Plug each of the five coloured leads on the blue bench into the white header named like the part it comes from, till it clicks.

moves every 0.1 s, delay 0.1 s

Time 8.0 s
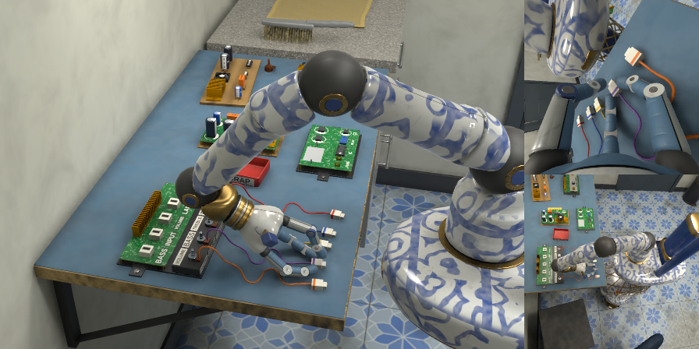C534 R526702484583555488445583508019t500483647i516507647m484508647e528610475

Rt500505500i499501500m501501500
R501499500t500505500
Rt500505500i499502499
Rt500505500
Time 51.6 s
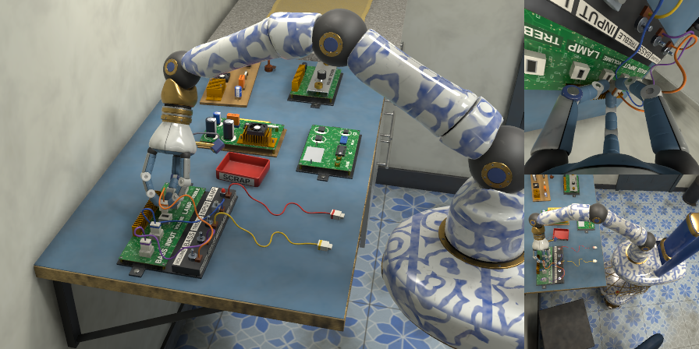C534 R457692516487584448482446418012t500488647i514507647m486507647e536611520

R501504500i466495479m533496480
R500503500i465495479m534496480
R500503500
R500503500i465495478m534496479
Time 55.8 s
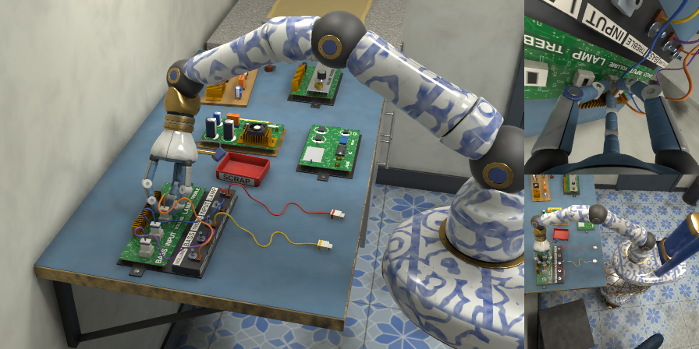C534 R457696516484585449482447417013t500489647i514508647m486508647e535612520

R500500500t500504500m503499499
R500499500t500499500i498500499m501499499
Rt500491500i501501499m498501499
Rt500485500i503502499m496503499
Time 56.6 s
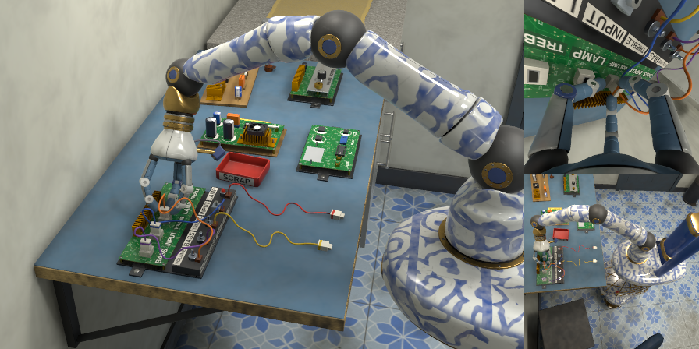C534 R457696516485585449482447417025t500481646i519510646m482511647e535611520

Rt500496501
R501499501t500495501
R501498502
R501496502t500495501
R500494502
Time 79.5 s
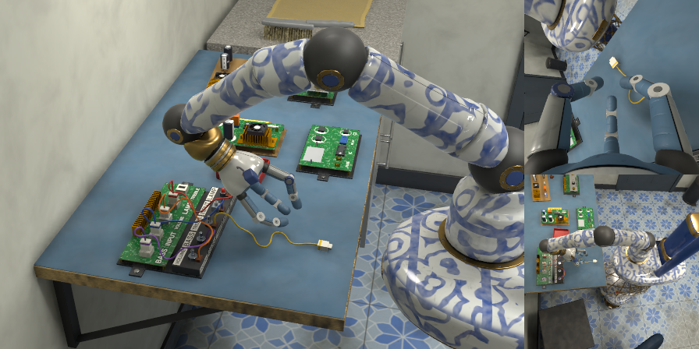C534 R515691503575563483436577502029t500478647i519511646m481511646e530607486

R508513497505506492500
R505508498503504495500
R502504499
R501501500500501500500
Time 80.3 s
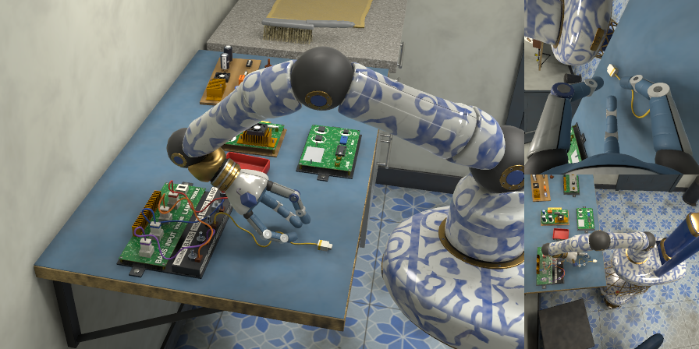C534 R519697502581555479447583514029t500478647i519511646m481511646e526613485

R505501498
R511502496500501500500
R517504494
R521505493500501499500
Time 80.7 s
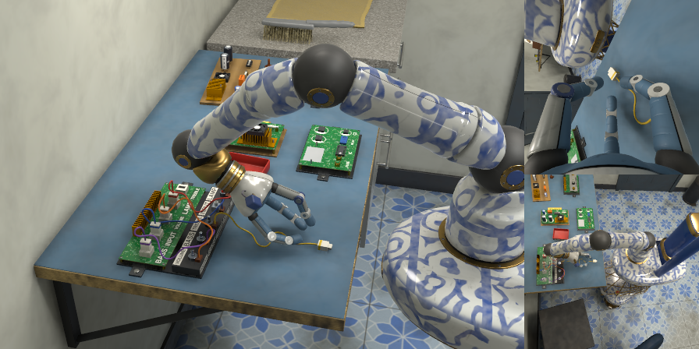C534 R522697500580555478447583515029t500478647i519511646m481511646e527612485

R521506493500502499500
R517508495
R509509497
R503508499
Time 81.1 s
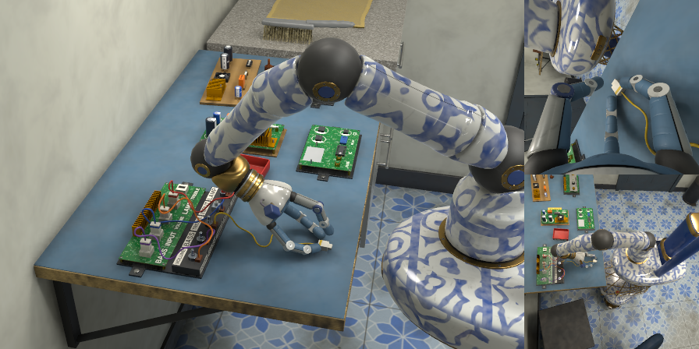C534 R530701498581554476448584516029t500478647i519511646m481511646e528609483

R500505500
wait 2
R500501500t500503500i498502501m502502501
R499501500500501500500t500505500i496501501m504500501
Rt500505500
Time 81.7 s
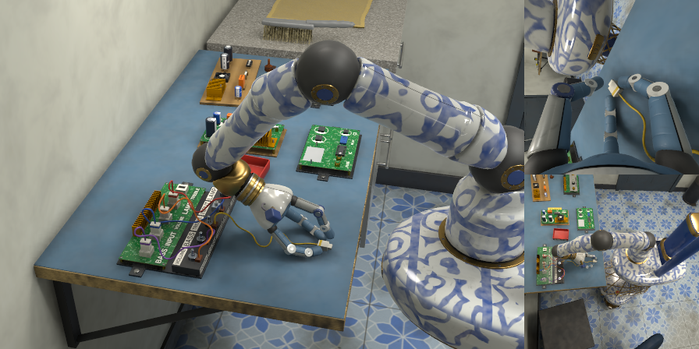C534 R530702497580555477448584516026t500478647i519508646m481508646e528610483

Rt500505500i495500500m505500500
R500500500t500505500i495500500m506499500
Rt500505500i495500500m506499500
R500499500t500505500i499502500m501501500
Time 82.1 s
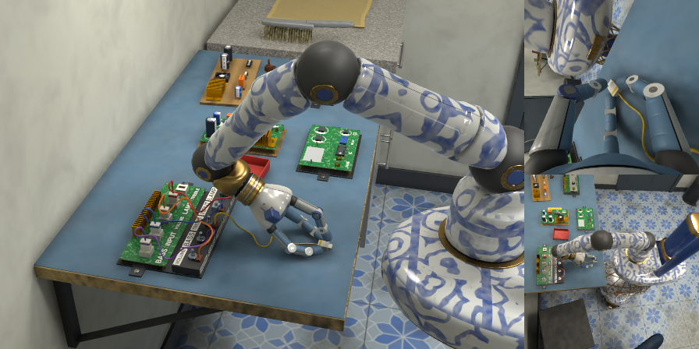C534 R530702497580555476448584516017t500485647i516507647m484507647e528610483

Rt500505500
Rt500505500
Rt500505500m501501499
Ri498500500m503500499
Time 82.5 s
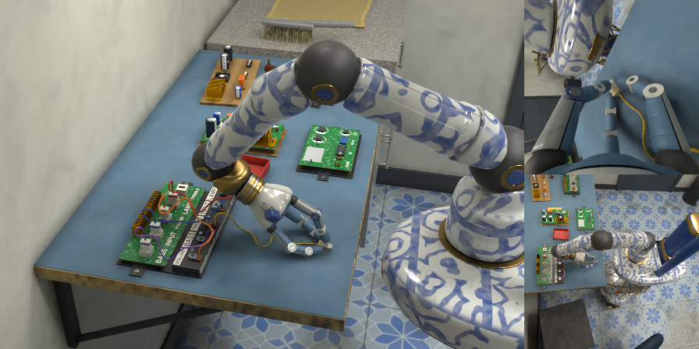C534 R530702497580555476448584516014t500490647i516508647m484508647e528610483

Rt500502498i494498498m507497497
hold
hold
Rt500497500i495499498m505499498
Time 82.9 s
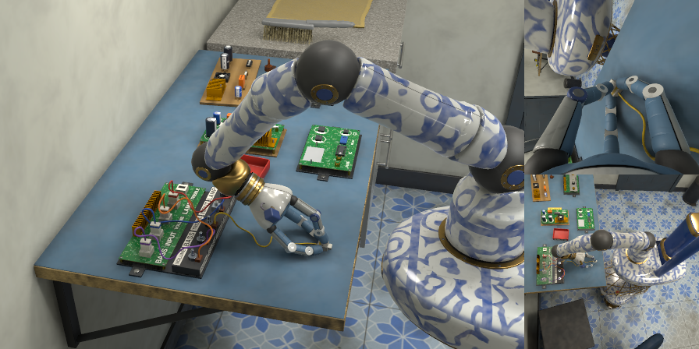C534 R530702497580555476448584516010t500494645i515507647m485507647e528610483

Rt500494501i496500499m504500499
Rt500493502i496500500m503501500
hold
Rt500497501i495499500m504500500
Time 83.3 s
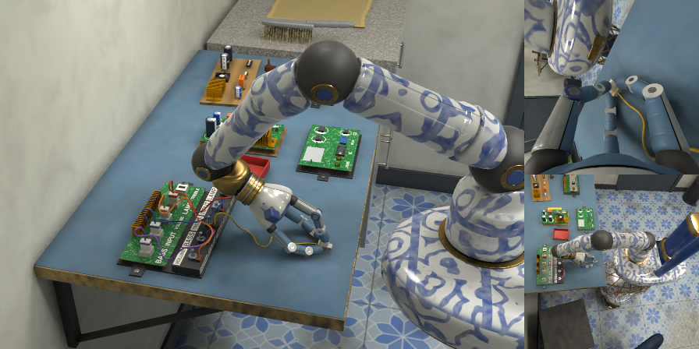C534 R530702497580555476448584516014t500489646i516507647m485507647e528610483

Ri494499499m505499499
Ri494499498m506499498
Rt500501500m506499498
R500498500i493499498m507499498
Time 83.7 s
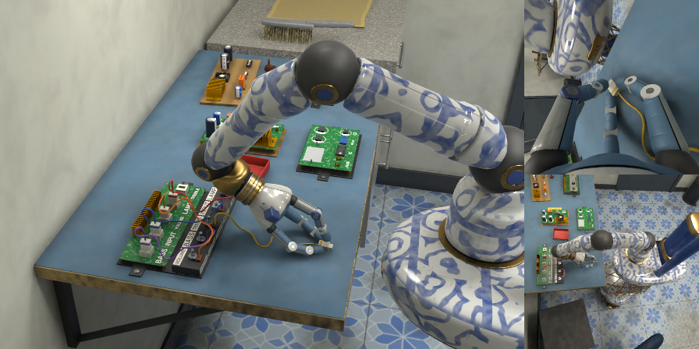C534 R530702497580555476448584516015t500486647i515507648m485507648e528610483

R500496500i493499498m508498498
R500494500i492499497m509498497
R500492500m509498497
R500491501i490499496m510498496
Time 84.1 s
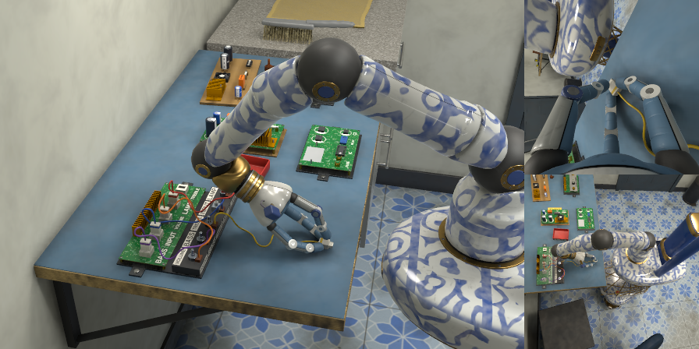C534 R530700497580555476448584516014t500488647i515507648m485507648e528609483

R500491501m511498496
R500493500i489498495m511498495
R500495500m512498495
R500496500i488498495m513498495
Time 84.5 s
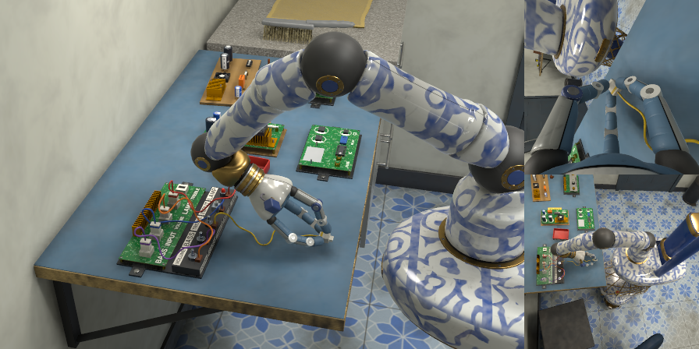C534 R530697497580555476448584516014t500488647i515507648m485507648e530606483

Ri487499494m513498494
Rm514498494
Ri486498494
Ri485498494m515498494
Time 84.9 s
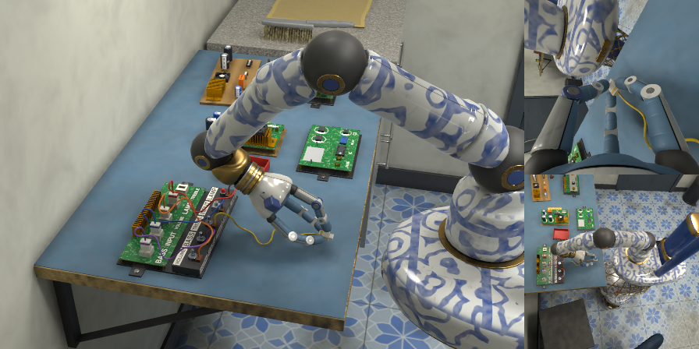C534 R530696498580555476448584516013t500488647i515507648m486507648e530606483

Ri484498493m516497493
R500496500
R499489501499499501500i483498493m517497492
R496484503498497503500
R491481506496494507500i482498492m518497492
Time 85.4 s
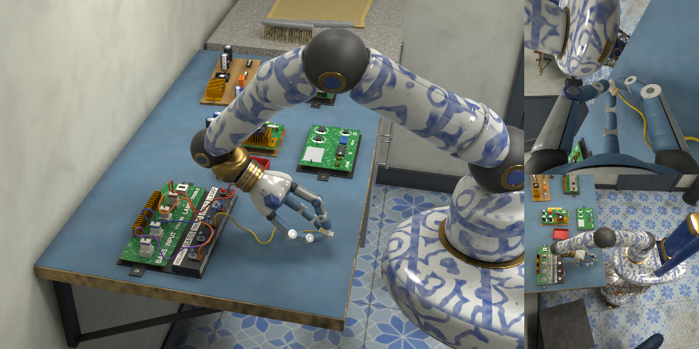C534 R530694498580555476447584515013t500488647i515507648m486506648e531604483

R486479509494492510500i481498492m518497492
R483479511493490512500i480498491m519497491
R482480511492489513500
R481481511492489513500i479498491m520497491
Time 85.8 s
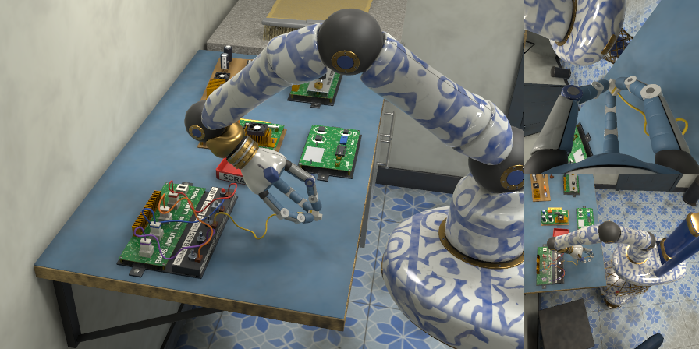C534 R524685501574564480435576502013t500488647i514507648m486506648e536597485

R481483512492489512500m520497490e508491504
R480486514493489512500i478497490m521497490
R479489514493489513500m521497489
R479491514492489513500i477497489m522497489
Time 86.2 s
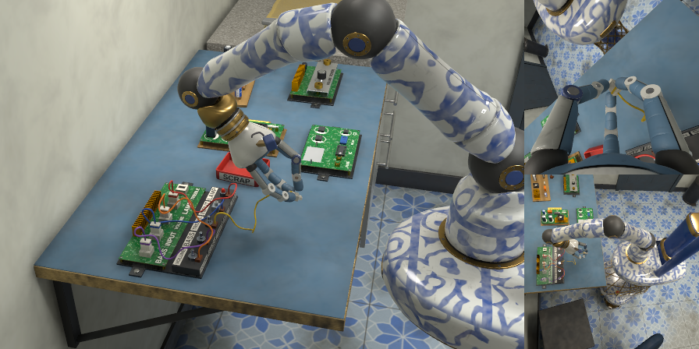C534 R515678507563576484423561482013t500488647i514507648m486506648e540592488

R477493515492489513500
R476495515492489513500i476497488m523497488
R477496515492490513500
R477497516493490513500i475497488m524497488
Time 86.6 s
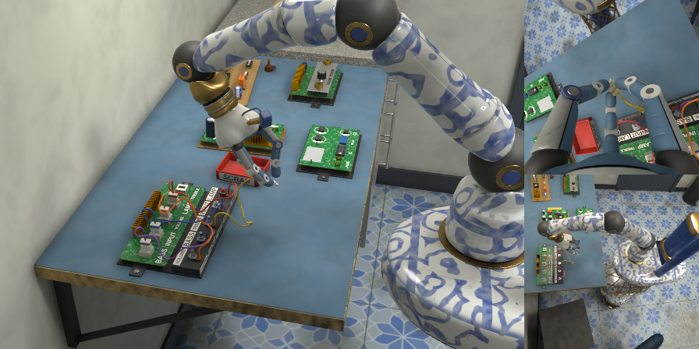C534 R505675514550585484418541461013t500488647i514507648m486506648e541591493

R476498517493489513500i474497487m524497487
R475498516492489513500m525497487
R476498516492489513500
R476498517492489514500i473497486m526497486
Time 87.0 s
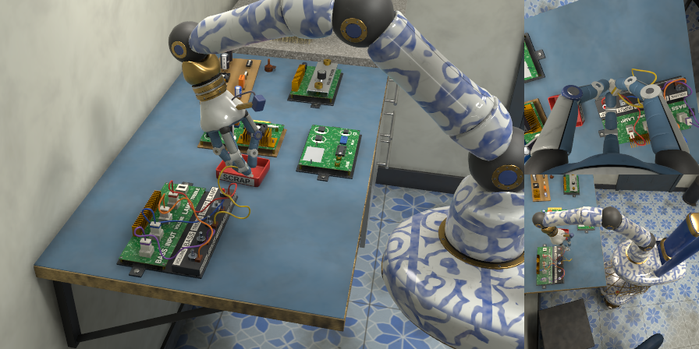C534 R494674521536591481419520444013t500488647i514507648m486506647e541593499

R476498516492490514500
R476499516492490513500i472496486m527497486
R476498517493489513500i472496485
R476498516493489513500i471496485m527497485
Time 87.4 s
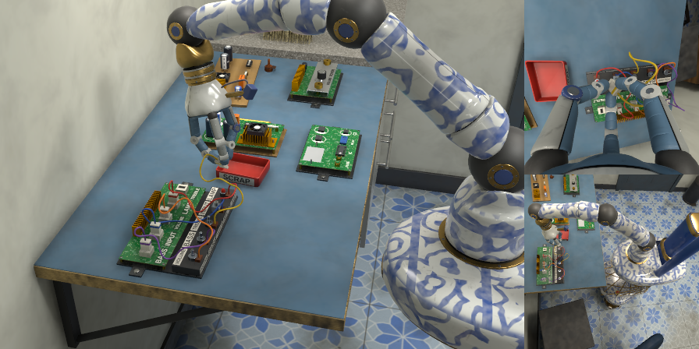C534 R482673528521594474428497430013t500488647i514507648m486506647e540598508

R477500516492490514500i471496484m528497485
R478502515492490514500i470496484
R479505514492489514500i470496483m529496484
R482509513492490513500i469496483
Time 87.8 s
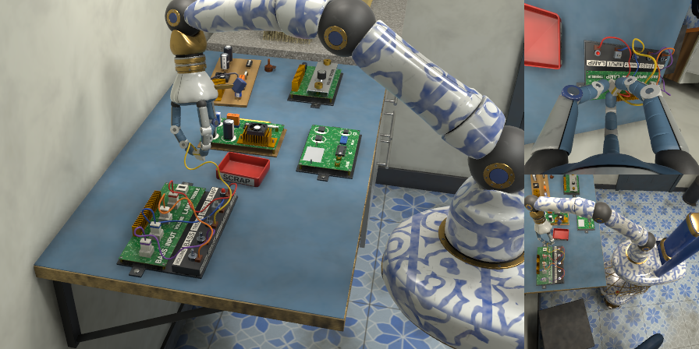C534 R472673535507594466444475421013t500488647i514507648m486506647e538606517

R485514511492490513500
R489520508492489514500i469496482m530496483
R492523506493490513500i468496482m531496483
R494526505493491512500i468496481m531496482
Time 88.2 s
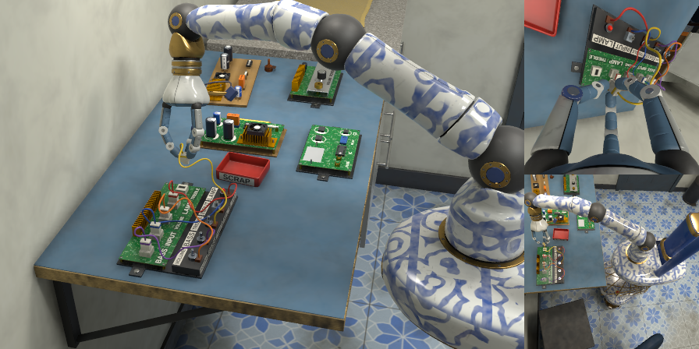C534 R465678539497590456461459417013t500488647i514507648m486506647e537616526

R496524503495493509500
R498520502497496505500i467496481m532496482
R500514500i467496480m532496481
R500507500m533496481
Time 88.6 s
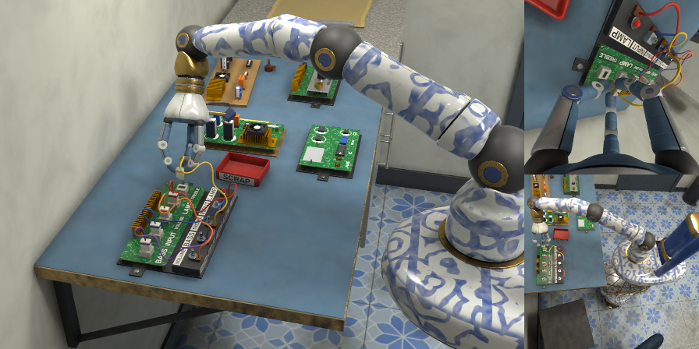C534 R463689540490584447480446418012t500488647i514507647m486506647e537623531

Ri466495480
Ri466495479m533496480
Ri465495479m534496480
Ri465495478m534496479
R500500500m535496479
R501502500501500500500i464495478
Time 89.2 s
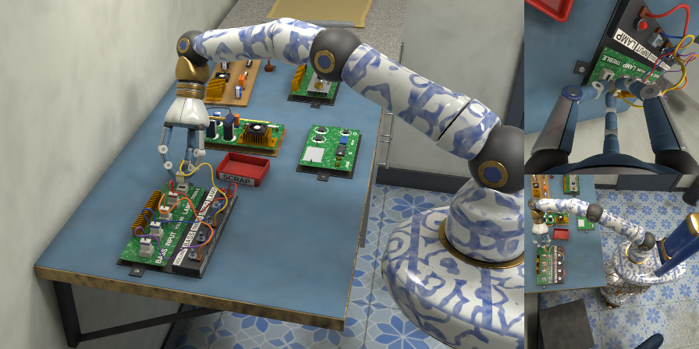C534 R462691540489584447480446418012t500488647i514507647m486507647e537624531

R501505499i464495477m535495478
R501505499m536495478
R500504500
R500502501i463495476m536495477
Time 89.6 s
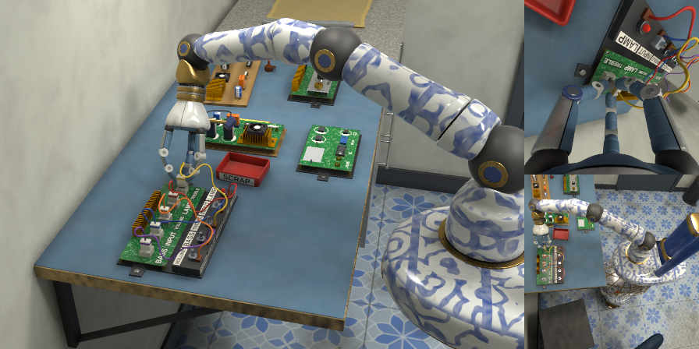C534 R463693540489585448480447418012t500488647i514507647m486507647e537623531

R500503500m537495477
R500504500i462494475m537495476
R500504500
R500505499m538494476
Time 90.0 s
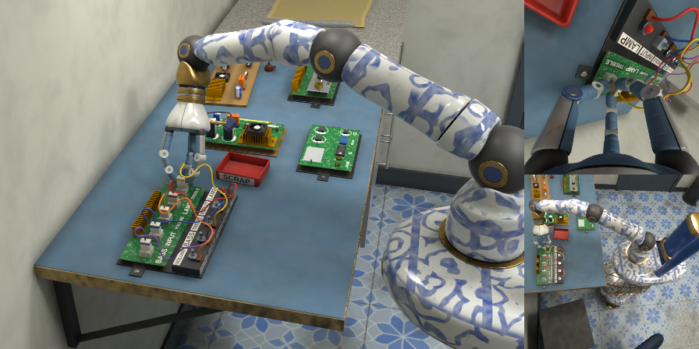C534 R463694541489585448480447418013t500488647i513507647m486507647e536624531

R500506499i462493474m538494475
R499507498i461493474
R499508498
Rm539493474
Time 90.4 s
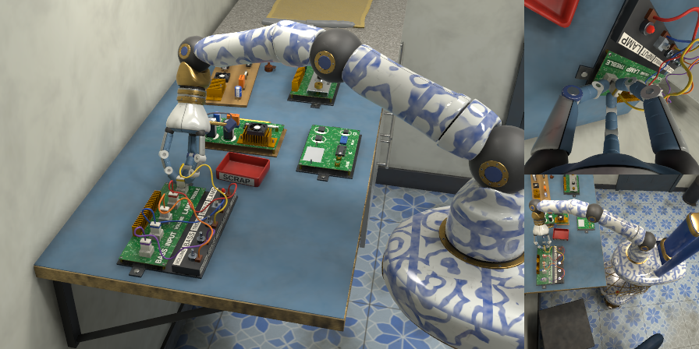C534 R463695540489584448480447418013t500488647i513508647m486508647e536624531

Ri462493474
hold
hold
R500506500
R501507501
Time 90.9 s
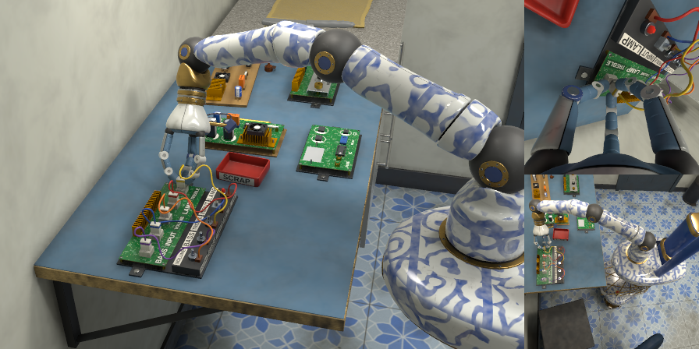C534 R463695540489584448480446418013t500488647i513508647m486508647e536624531

hold
hold
R500505497m540493473
R499505496
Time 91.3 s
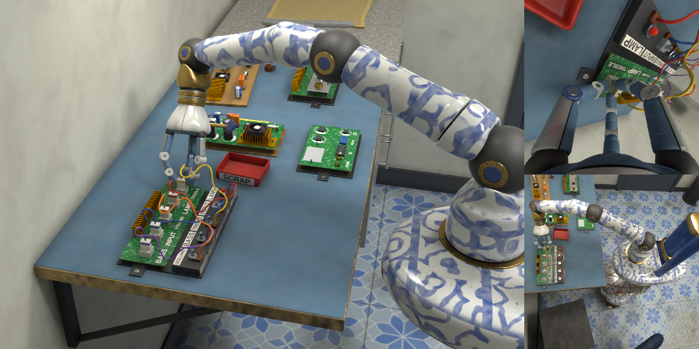C534 R463696541489584448480446418013t500488647i513508647m486508647e536625531

R499505496
R500505497
R500506499
R500506501
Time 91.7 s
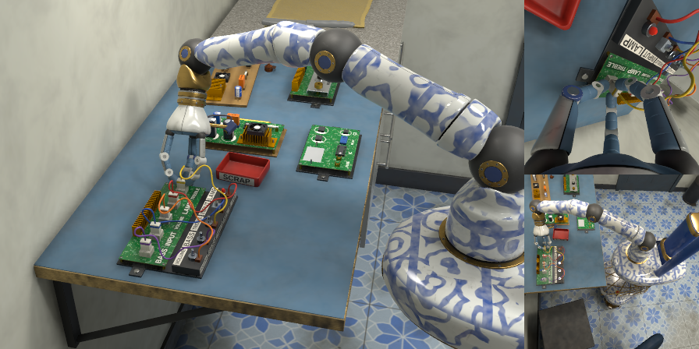C534 R463696540489585448480447418013t500488647i513507647m486507647e537624531

R501506501501500499500
hold
R500507497
R499507496i462492473m540492472
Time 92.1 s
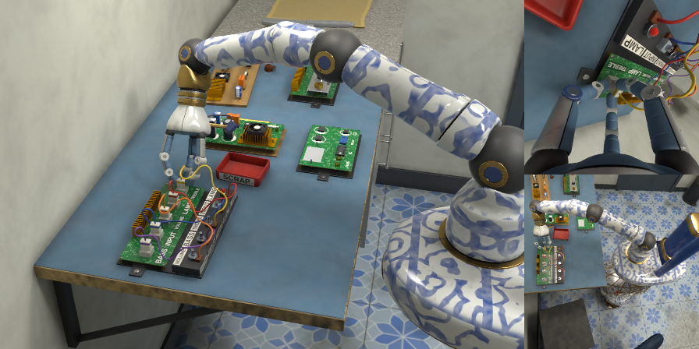C534 R463696541489585448480447418013t500488647i513508647m486508647e536624531

R499507496
hold
R500507498m539493473
R501507499
Ri462492474
R500506499
Ri462492475
